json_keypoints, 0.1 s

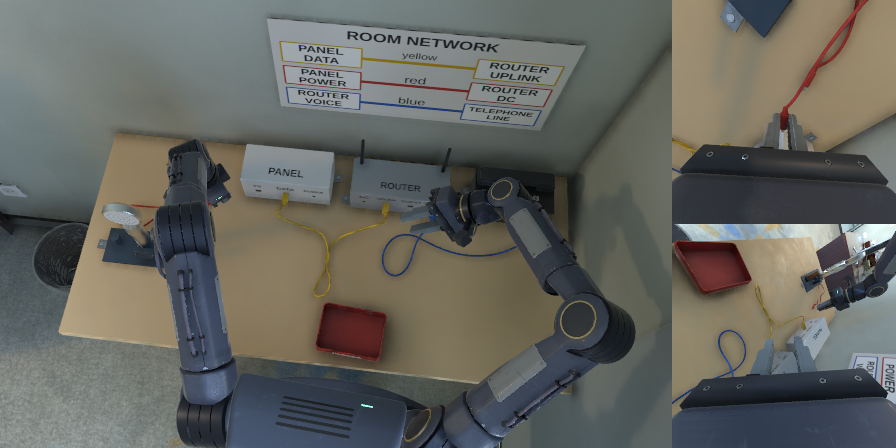R 504 -115 240, -4 78 -63, 35 60 72, 29. L 591 339 74, 10 -12 -99, 77 63 0, 10. Base. Camera -26 -39 1471, 38 6 -92, 13 -99 -1
{"right": {"points": [509.0, -208.1, 316.0, 495.7, -129.8, 222.8, 512.7, -100.5, 257.8]}, "left": {"points": [579.2, 353.1, 192.7, 602.5, 348.4, 74.1, 579.1, 329.2, 74.2]}, "base": [0.0, 0.0, 0.000]}

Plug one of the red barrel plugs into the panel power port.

{"right": {"points": [508.8, -208.1, 316.1, 495.5, -129.6, 223.0, 512.5, -100.3, 258.1]}, "left": {"points": [571.0, 305.8, 200.8, 590.5, 302.1, 82.0, 577.3, 287.0, 82.0]}, "base": [0.0, -0.1, 0.000]}
